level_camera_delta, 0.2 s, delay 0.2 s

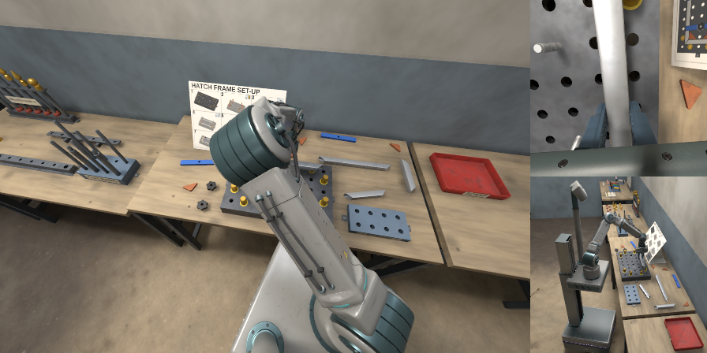R 74 618 486, 0 100 0, 17 0 98, 25. Base. Head 26 56. Camera 726, 0 83 56, 100 0 0

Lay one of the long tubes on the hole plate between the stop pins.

R501525500500500500476 B500500500
